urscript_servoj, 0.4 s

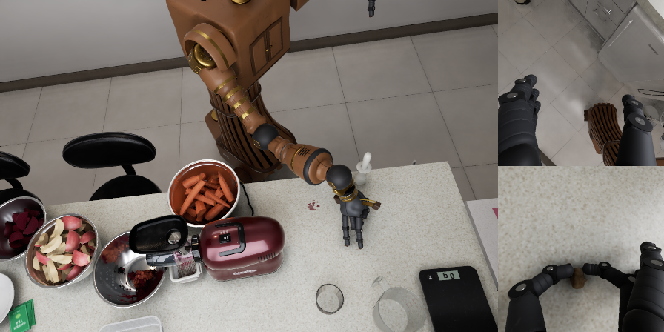R joints 55 8 59 8 -84 71, 817 -309 7, 50 2 -87, 23 -97 11, 12, tips 0 -20 129, 23 91 138, 0 10 129, -23 92 138. L joints 30 103 132 -74 83 -51, 418 373 254, 43 -6 -90, -5 -100 5, 126, tips 0 76 145, 23 -74 147, 0 -74 147, -23 -74 147. Torso joints 666. Camera 915 -784 1200, -40 29 -87, 74 66 -12
servoj([0.9520, 0.1378, 1.0362, 0.1445, -1.4701, 1.2442]) # right
rq_move(231) # right
set_thumb([0.000, -0.020, 0.129]) # right
set_index([0.023, 0.091, 0.138]) # right
set_middle([0.000, 0.010, 0.129]) # right
set_ring([-0.023, 0.092, 0.138]) # right
servoj([0.5319, 1.7936, 2.2979, -1.2970, 1.4468, -0.8867]) # left
rq_move(0) # left
set_thumb([0.000, 0.076, 0.145]) # left
set_index([0.023, -0.074, 0.147]) # left
set_middle([0.000, -0.074, 0.147]) # left
set_ring([-0.023, -0.074, 0.147]) # left
set_torso([0.666])

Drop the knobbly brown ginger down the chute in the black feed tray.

servoj([0.9518, 0.1379, 1.0346, 0.1468, -1.4653, 1.2447]) # right
rq_move(171) # right
set_thumb([0.000, -0.032, 0.130]) # right
set_index([0.023, 0.100, 0.131]) # right
set_middle([0.000, 0.028, 0.130]) # right
set_ring([-0.023, 0.099, 0.133]) # right
